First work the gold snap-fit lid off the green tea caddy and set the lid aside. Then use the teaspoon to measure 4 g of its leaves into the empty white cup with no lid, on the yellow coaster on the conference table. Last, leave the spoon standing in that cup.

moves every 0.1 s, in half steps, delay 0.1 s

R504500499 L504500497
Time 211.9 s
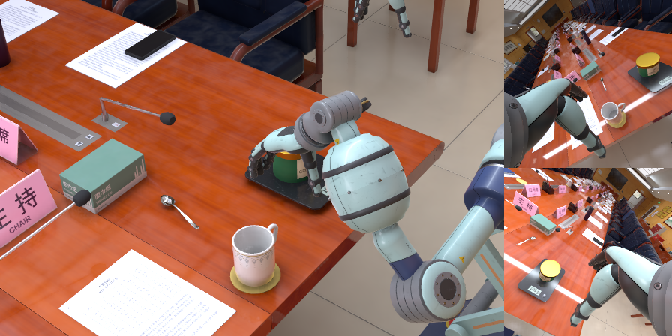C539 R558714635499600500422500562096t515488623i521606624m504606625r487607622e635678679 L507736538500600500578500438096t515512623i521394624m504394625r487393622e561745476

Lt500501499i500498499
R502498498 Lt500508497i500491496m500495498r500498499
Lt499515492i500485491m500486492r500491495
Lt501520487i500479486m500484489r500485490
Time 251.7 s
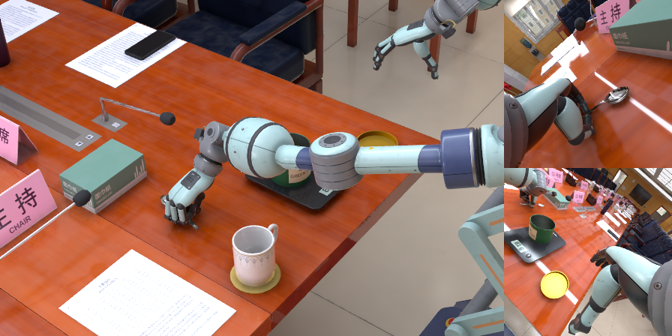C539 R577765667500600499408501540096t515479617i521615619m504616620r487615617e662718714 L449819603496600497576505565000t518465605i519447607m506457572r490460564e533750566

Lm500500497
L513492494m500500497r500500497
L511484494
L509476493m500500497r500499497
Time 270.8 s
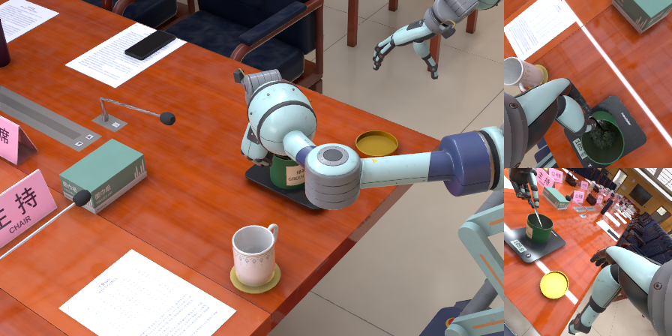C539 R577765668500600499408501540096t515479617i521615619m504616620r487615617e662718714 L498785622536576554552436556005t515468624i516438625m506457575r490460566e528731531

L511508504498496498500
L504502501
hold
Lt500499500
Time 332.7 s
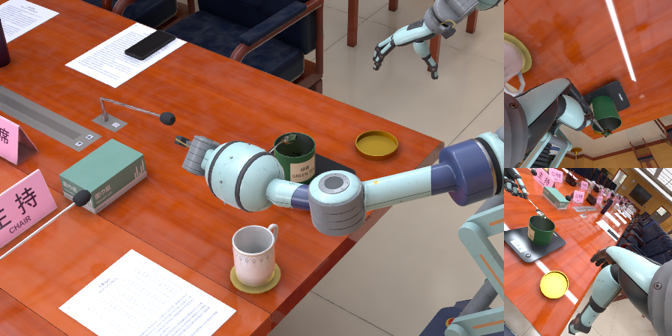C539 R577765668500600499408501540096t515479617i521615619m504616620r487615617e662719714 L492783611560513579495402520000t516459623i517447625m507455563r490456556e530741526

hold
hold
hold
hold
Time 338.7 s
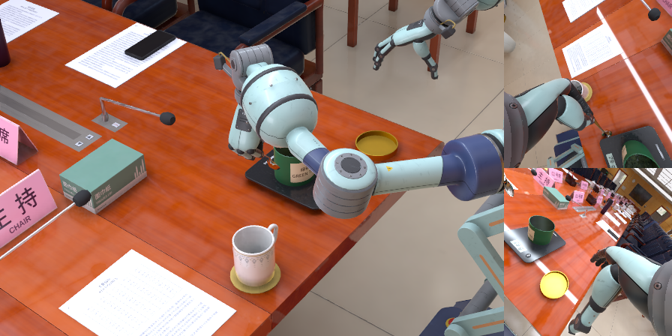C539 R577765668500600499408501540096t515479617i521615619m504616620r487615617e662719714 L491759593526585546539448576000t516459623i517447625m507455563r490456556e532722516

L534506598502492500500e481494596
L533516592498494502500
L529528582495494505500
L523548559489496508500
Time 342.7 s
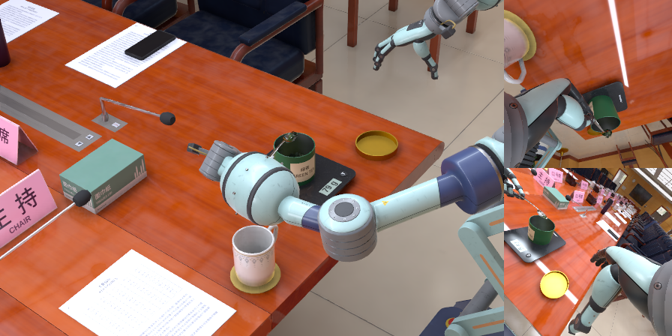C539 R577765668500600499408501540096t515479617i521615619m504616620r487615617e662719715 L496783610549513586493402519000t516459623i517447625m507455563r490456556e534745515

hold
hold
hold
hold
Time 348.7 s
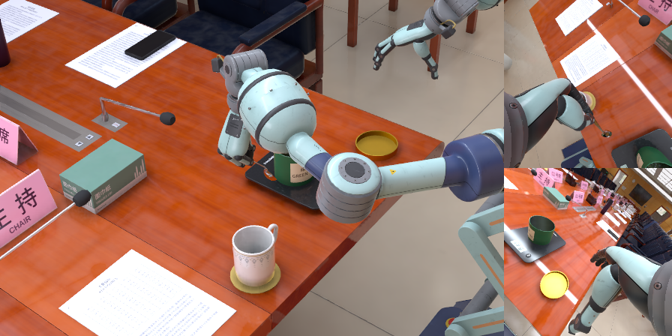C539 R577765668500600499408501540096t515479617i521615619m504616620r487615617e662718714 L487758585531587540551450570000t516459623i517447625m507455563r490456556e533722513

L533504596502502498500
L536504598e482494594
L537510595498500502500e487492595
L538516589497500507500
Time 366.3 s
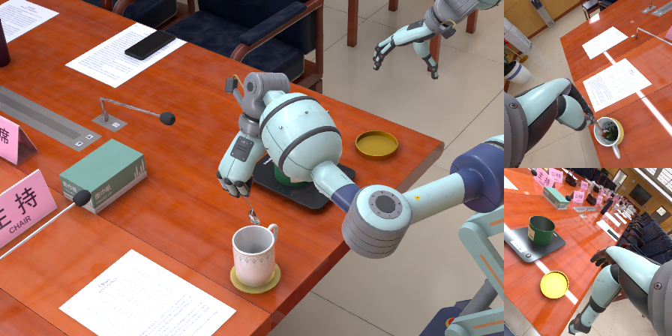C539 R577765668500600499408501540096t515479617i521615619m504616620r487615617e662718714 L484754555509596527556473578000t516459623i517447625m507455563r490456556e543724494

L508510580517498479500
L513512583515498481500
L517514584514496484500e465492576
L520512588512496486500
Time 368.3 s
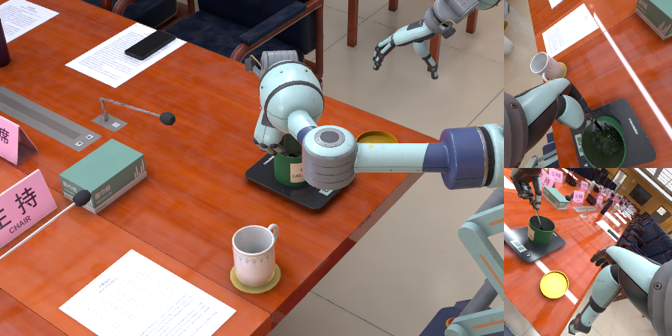C539 R577765668500600499408501540096t515479617i521615619m504616620r487615617e662718714 L502784624524588542543452576000t516459623i517447625m507455563r490456556e528729543

L511508506513500490500
L514504510509500493500
L511504508505500495500
hold
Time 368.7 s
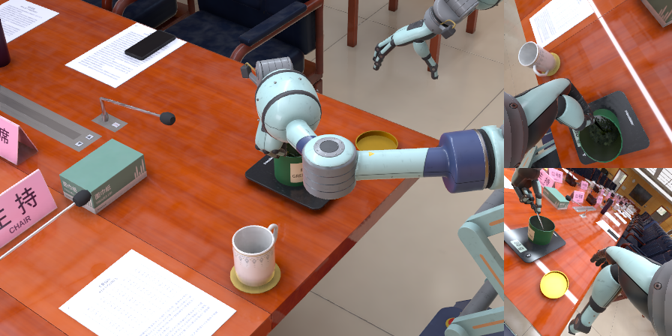C539 R577765668500600499408501540096t515479617i521615619m504616620r487615617e662718714 L504786626530582549539443572000t516459623i517447625m507455563r490456556e528732541

L501500496507500495500
L491502483520500485500
L482504473530500473500
L476506465539500466500e505532469
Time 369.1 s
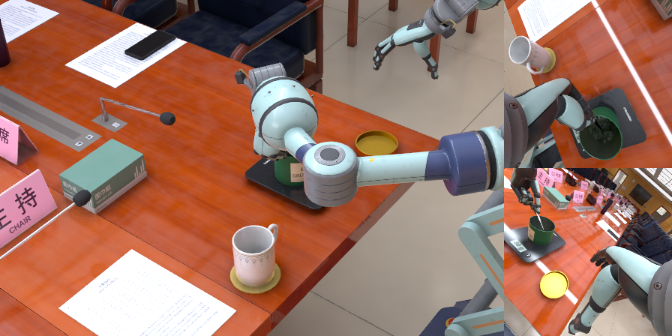C539 R577765668500600499408501540096t515479617i521615619m504616620r487615617e662718714 L503787625537574556534433566000t516459623i517447625m507455563r490456556e528734538

L474508464545500463500e508534470
L476510461545500463500
L480510463541500467500
L481496469534502474500
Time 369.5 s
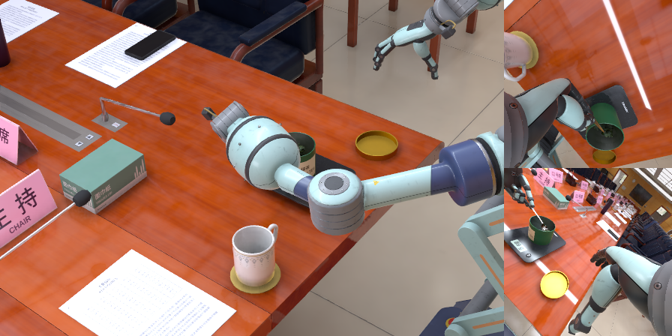C539 R577765668500600499408501540096t515479617i521615619m504616620r487615617e662718714 L498788619552544573514411543000t516459623i517447625m507455563r490456556e530741527

L486488478524504482500
hold
L504496497502500498500
hold
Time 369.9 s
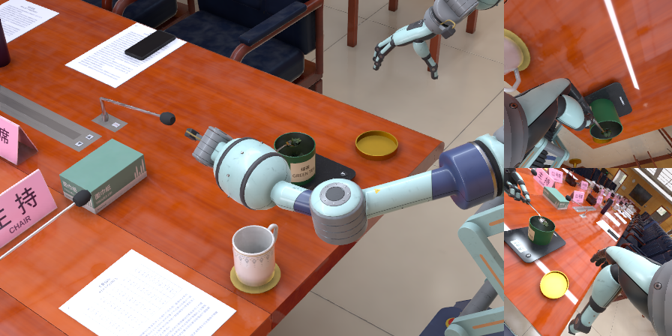C539 R577765668500600499408501540096t515479617i521615619m504616620r487615617e662718714 L495786615558522578501404526000t516459623i517447625m507455563r490456556e531745525

hold
hold
L496490490507502493500
L489482483514504488500
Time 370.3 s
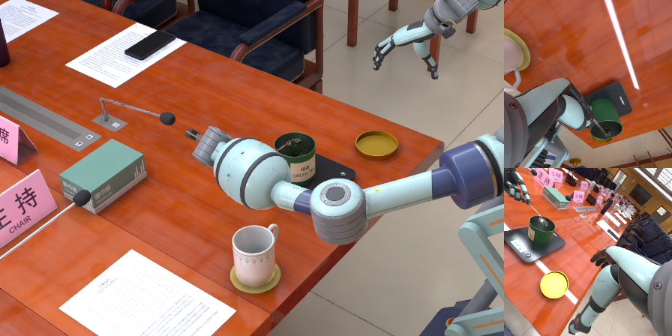C539 R577765668500600499408501540096t515479617i521615619m504616620r487615617e662718714 L495786614558521578500403526000t516459623i517447625m507455563r490456556e531745525

L494486487511502490500
hold
L504498497
hold
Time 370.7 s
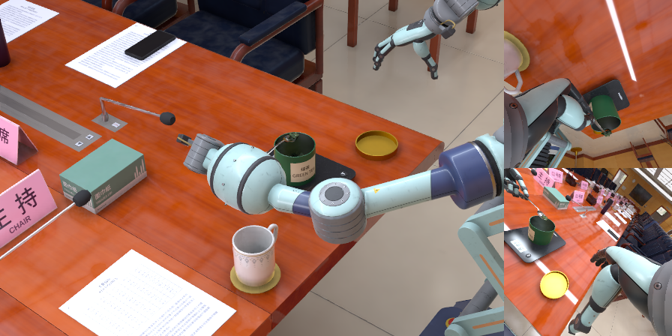C539 R577765668500600499408501540096t515479617i521615619m504616620r487615617e662718714 L493783613560513579495402520000t516459623i517447625m507455563r490456556e530746527

Lt502482492
hold
hold
hold
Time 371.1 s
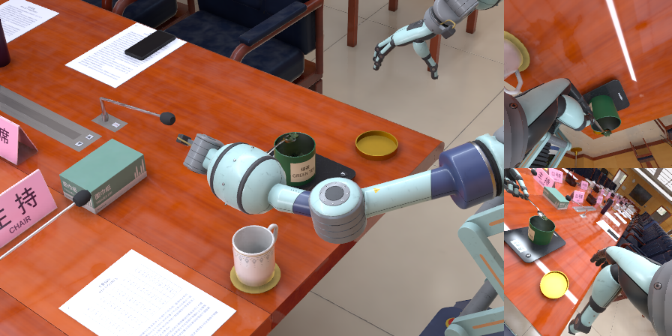C539 R577765668500600499408501540096t515479617i521615619m504616620r487615617e662718714 L493783613560513579495402520000t516459623i517447625m507455563r490456556e530746527

hold
hold
L499498466500496500500
L493498430500492500500
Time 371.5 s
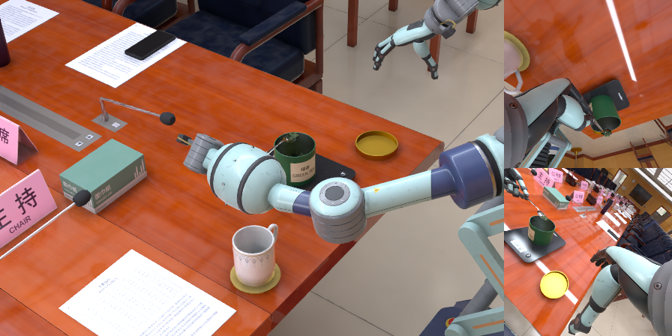C539 R577765668500600499408501540096t515479617i521615619m504616620r487615617e662718714 L493783612560513579495402520000t516459623i517447625m507455563r490456556e530746527

L488496413500490502500
L488496409500490502500
L490498408500490500500
L490496408500490500500e510492472
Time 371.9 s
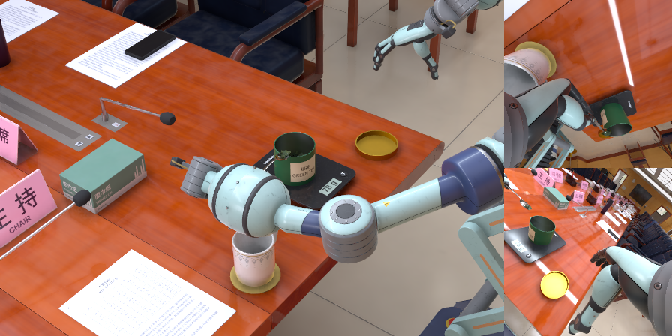C539 R577765668500600499408501540096t515479617i521615619m504616620r487615617e662718714 L489783593554514583494402520000t516459623i517447625m507455563r490456556e534745514

L490496408500490500500e508490476
L488496409500490500500
L490498408500490500500
L490498410500488500500
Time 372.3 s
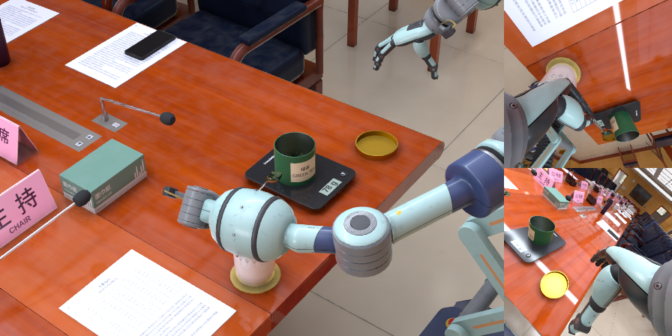C539 R577765668500600499408501540096t515479617i521615619m504616620r487615617e662718714 L485783573547514587492402520000t516459623i517447625m507455563r490456556e539742502

L490498410500488500500
L490496410500490500500
L490498410500490500500
L492498410500490500500
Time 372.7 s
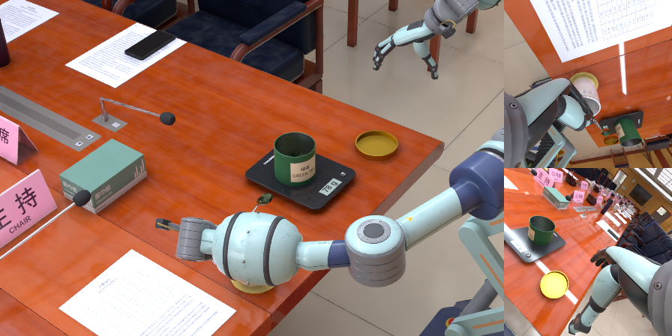C539 R577765668500600499408501540096t515479617i521615619m504616620r487615617e662718714 L482782554539514591491402519000t516459623i517447625m507455563r490456556e543740494

L492498412500490502500
L493496416498490502500
L492488438489494506500
L494478464480500511500
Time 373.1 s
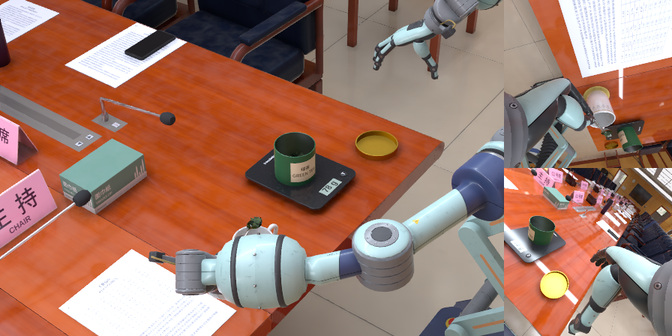C539 R577765668500600499408501540096t515479617i521615619m504616620r487615617e662718714 L479782535532516593490403520000t516459623i517447625m507455563r490456556e546739490

L496470488472504516500
L499466506469508519500
L500466514467508519500
L502468516467508519500
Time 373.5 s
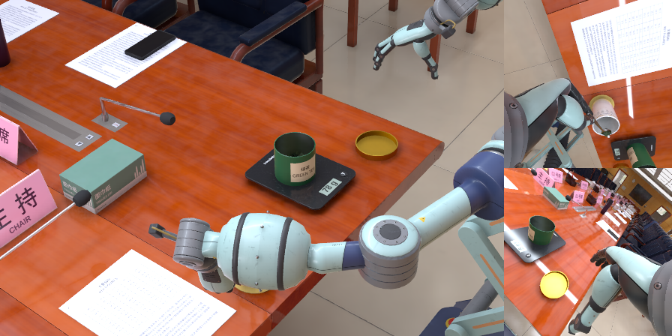C539 R577765668500600499408501540096t515479617i521615619m504616620r487615617e662718714 L477776533532540586504409541000t516459623i517447625m507455563r490456556e547735488

L505470519467510519500
L506472523466510517500
L508472527468508517500
L511474529469508519500
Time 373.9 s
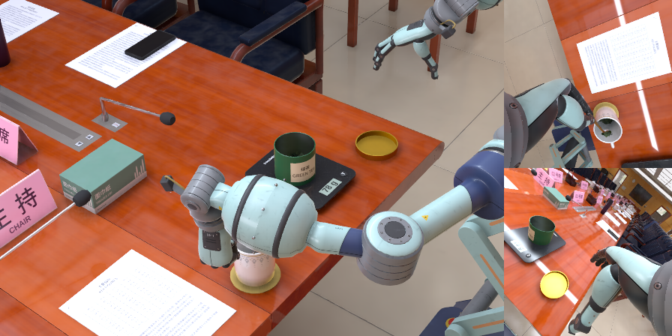C539 R577765668500600499408501540096t515479617i521615619m504616620r487615617e662718714 L477772537531562572518422560000t516459623i517447625m507455563r490456556e547732488

L512476526469508521500
L514478526469508521500
Re494510499 L516478526471510523500e480494525
L518478525471510525500
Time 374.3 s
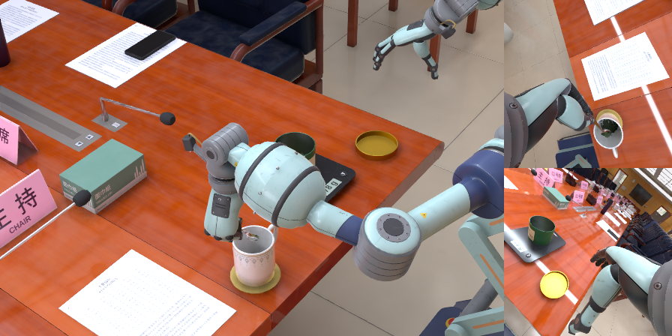C539 R577765668500600499408501540096t515479617i521615619m504616620r487615617e662718714 L479767542523582553533443575000t516459623i517447625m507455563r490456556e546731489

L520480525471508525500
L522486527473508524500
L522488527473510524500
L525490529471510525500t504482492
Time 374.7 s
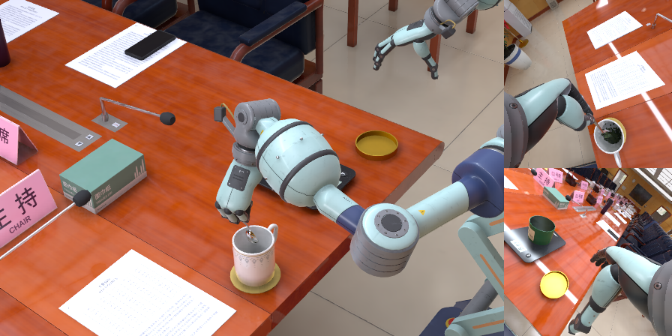C539 R577765668500600499408501540096t515479617i521615619m504616620r487615617e662718714 L483764548506595530549471582000t516459623i517447625m507455563r490456556e546730490

L525494529471508525500
L525498529473508524500
Re494508499 L524500527475508522500e475486536
Re494508499 L524502523479508520500e479468534
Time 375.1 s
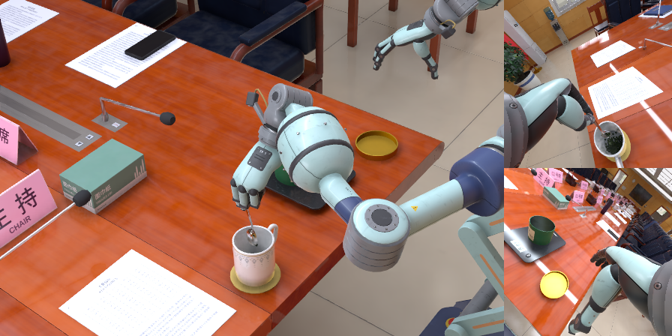C539 R577765668500600499408501540096t515479617i521615619m504616620r487615617e662718714 L487763554489599509557499582000t516459623i517447625m507455563r490456556e543731494

L516498514486504512500e482474529
Le486486525
L494490489505500493500
L482472478518500483500
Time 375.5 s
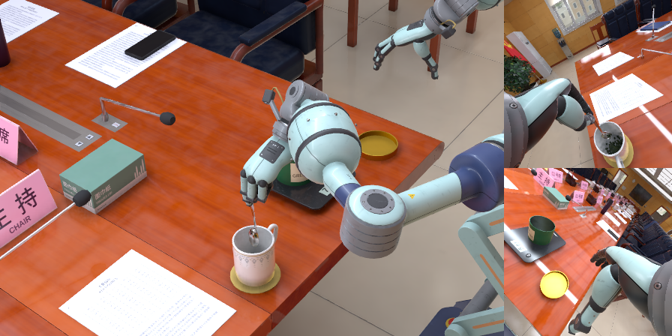C539 R577765668500600499408501540096t515479617i521615619m504616620r487615617e662718714 L489763556482598501559510580000t516459623i517447625m507455563r490456556e541726496

L478462473525500476500
L476460473526502474500
L479470493526502474500
L487482520524500474500
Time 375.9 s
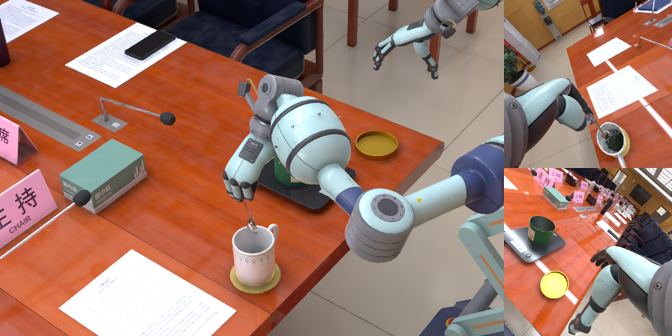C539 R577765668500600499408501540096t515479617i521615619m504616620r487615617e662718714 L484755552500598519559485579000t516459623i517447625m507455563r490456556e544725493

L496496551520500475500
L503506570517500477500
L508510580515500481500
L513512581515500481500
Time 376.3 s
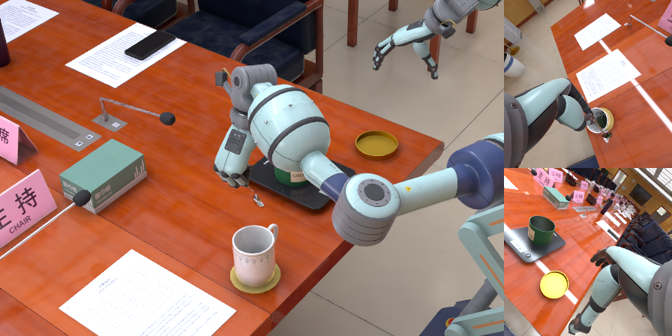C539 R577765668500600499408501540096t515479617i521615619m504616620r487615617e662718714 L484755565518593533554463576000t516459623i517447625m507455563r490456556e539723500

L515512583514500484500
L519512584510500488500e469494576
L524510587507500491500e472492579
L526506591505500493500
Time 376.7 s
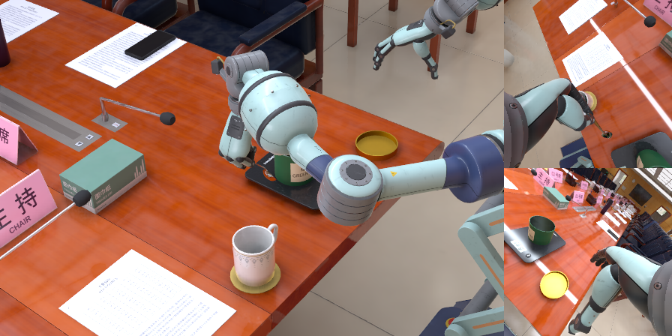C539 R577765668500600499408501540096t515479617i521615619m504616620r487615617e662718714 L488758584529587540549451572000t516459623i517447625m507455563r490456556e534722512

L529506595
L533504594
L535506594500498502500
L537510593499498504500
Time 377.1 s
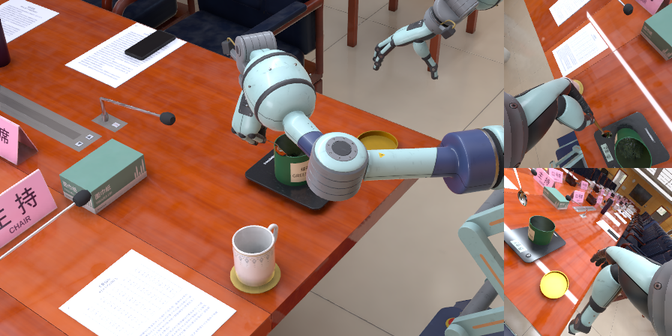C539 R577765668500600499408501540096t515479617i521615619m504616620r487615617e662718714 L494759605530586542548449571000t516459623i517447625m507455563r490456556e530721526

L532524576495498507500e493500586
L526546551491498509500
L520558527490500512500
L518564511488500512500
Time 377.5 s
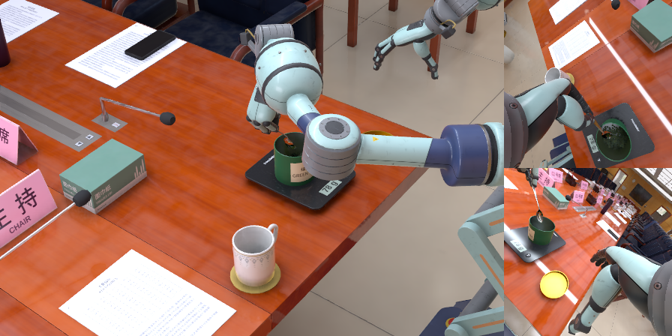C539 R577765668500600499408501540096t515479617i521615619m504616620r487615617e662718714 L499766619526589538549454574000t516459623i517447625m507455563r490456556e528721540

L515558508491500509500
L513546508497500505500
L511536506502500498500
L507528503507500493500
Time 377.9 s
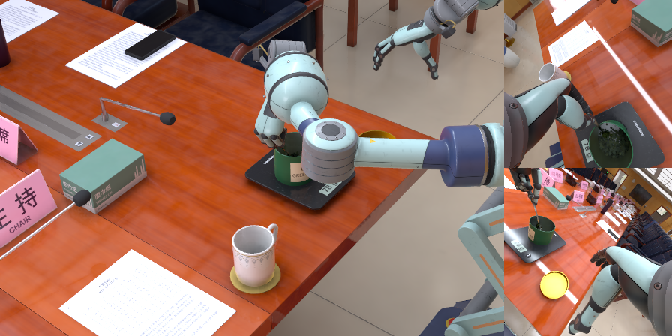C539 R577765668500600499408501540096t515479617i521615619m504616620r487615617e662718714 L502780622520592532552462577000t516459623i517447625m507455563r490456556e528726544

L504524499514500488500
L506520499518500483500
L509514503514500486500
L511508506511500490500
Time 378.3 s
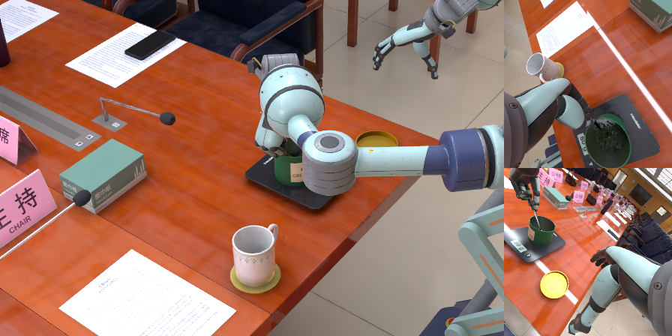C539 R577765668500600499408501540096t515479617i521615619m504616620r487615617e662718714 L503784623528587540548451573000t516459623i517447625m507455563r490456556e528731541

L513504508509500493500
L513504508505500495500
L509502507504500497500
hold
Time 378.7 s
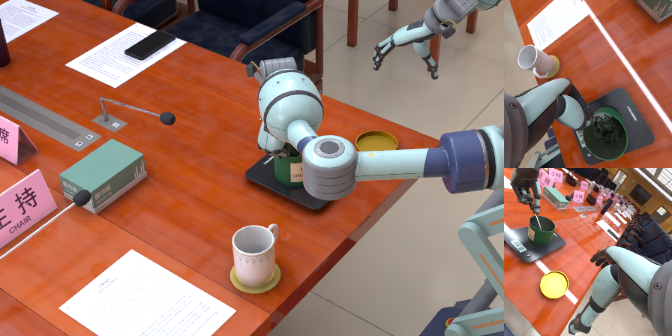C539 R577765668500600499408501540096t515479617i521615619m504616620r487615617e662718714 L505786625533583545545444570000t516459623i517447625m507455563r490456556e528733540

L496500490511500490500
L485502480523500478500e501514484
L475504470533500466500
L472506464542500461500
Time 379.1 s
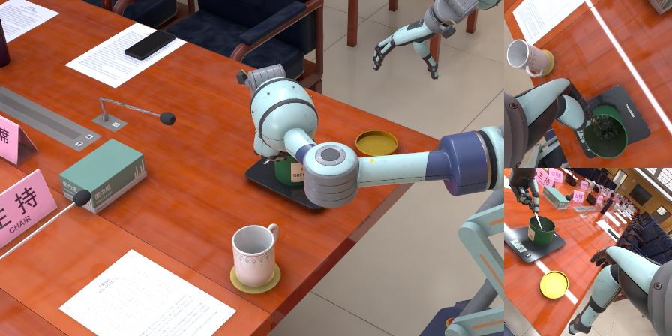C539 R577765668500600499408501540096t515479617i521615619m504616620r487615617e662718714 L504786624542572555537431562000t516459623i517447625m507455563r490456556e528734536

L470512464544500459500
L469514468542500459500
L479510479530500471500
L495504491515500490500
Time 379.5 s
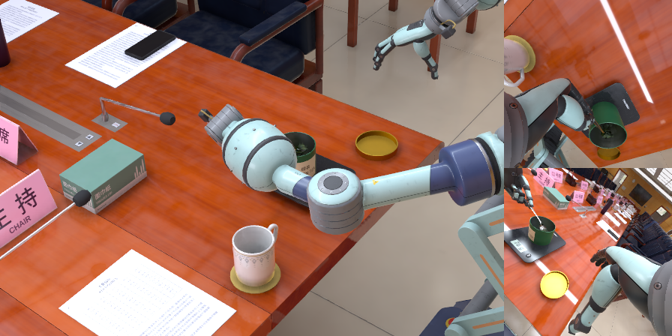C539 R577765668500600499408501540096t515479617i521615619m504616620r487615617e662718714 L497788618559537572512408537000t516459623i517447625m507455563r490456556e529742528

hold
hold
hold
hold
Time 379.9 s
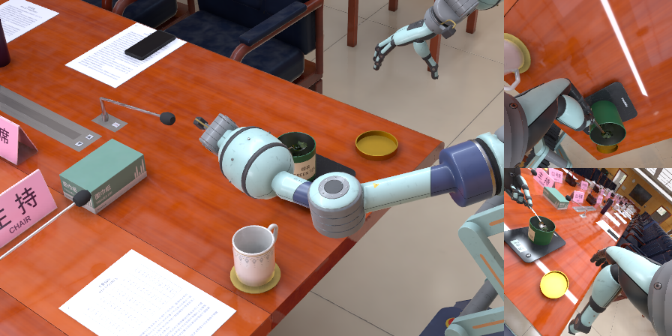C539 R577765668500600499408501540096t515479617i521615619m504616620r487615617e662718714 L497788617560533573510406534000t516459623i517447625m507455563r490456556e530744528

L494492489509498491500
L487484480518496483500
L486480476519496481500
L488480478518496483500
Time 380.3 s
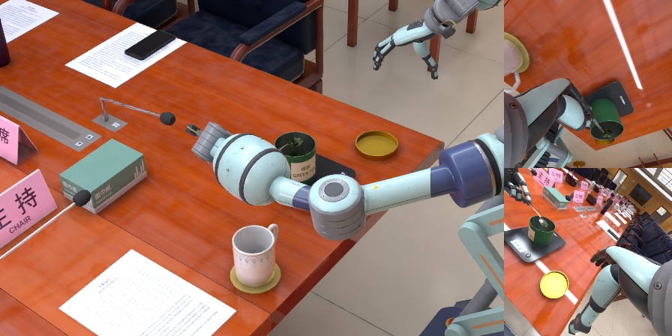C539 R577765668500600499408501540096t515479617i521615619m504616620r487615617e662718714 L494786615561522576502404526000t516459623i517447625m507455563r490456556e530745527

L494486487511498490500
hold
hold
hold
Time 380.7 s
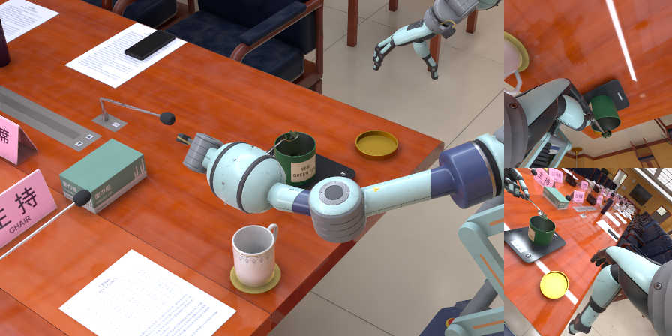C539 R577765668500600499408501540096t515479617i521615619m504616620r487615617e662718714 L493783613561513578495402520000t516459623i517447625m507455563r490456556e530746527

hold
hold
hold
hold
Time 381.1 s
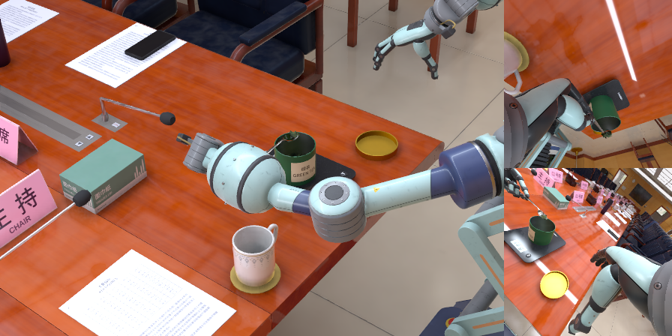C539 R577765668500600499408501540096t515479617i521615619m504616620r487615617e662718714 L493783613561513578495402520000t516459623i517447625m507455563r490456556e530746527

hold
hold
L498498464500496500500
L493498430500492500500
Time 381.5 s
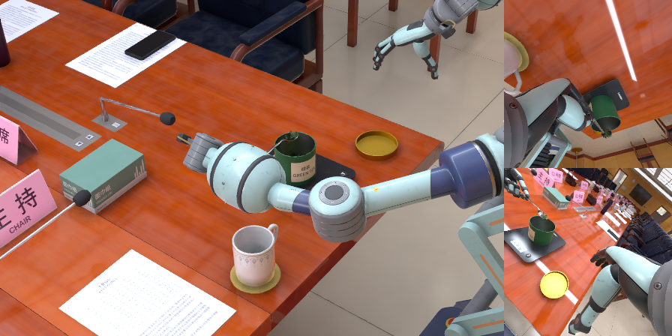C539 R577765668500600499408501540096t515479617i521615619m504616620r487615617e662718714 L493783613561513578495402520000t516459623i517447625m507455563r490456556e530746527

L488496411500488500500
L490496408500488500500
L490496408500490502500e511492466
L488498409500490502500e508490472
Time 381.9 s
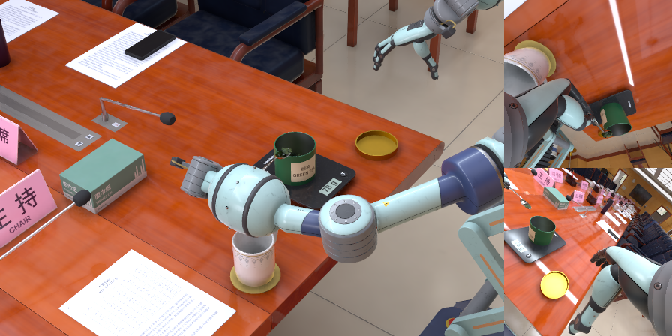C539 R577765668500600499408501540096t515479617i521615619m504616620r487615617e662718714 L489783594554514583494402520000t516459623i517447625m507455563r490456556e534745514

L488496409500490500500
L489498407500490500500
L490496408500490500500
L490498410500490500500
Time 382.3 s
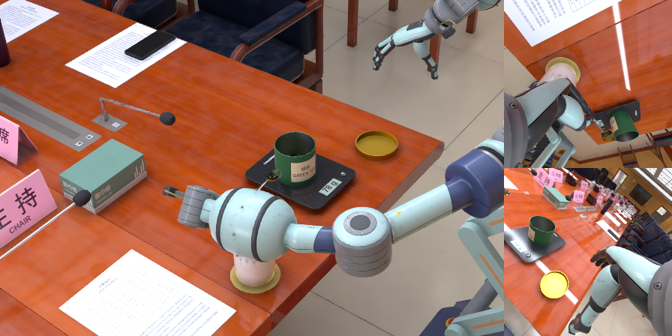C539 R577765668500600499408501540096t515479617i521615619m504616620r487615617e662718714 L485783574547514587493402520000t516459623i517447625m507455563r490456556e539742502

L490498410500490500500
L490498410500488500500
L490498410500488500500t503483493
L492498410500490500500
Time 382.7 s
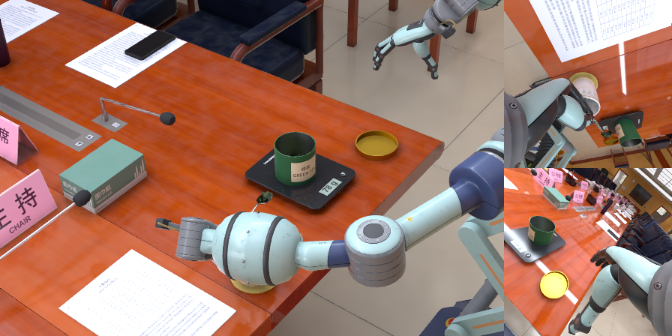C539 R577765668500600499408501540096t515479617i521615619m504616620r487615617e662718714 L482783554539514591491402519000t516459623i517447625m507455563r490456556e543740494

L492498410500490500500
L493496416498490502500
L492486438489494508500
L494478462480500511500
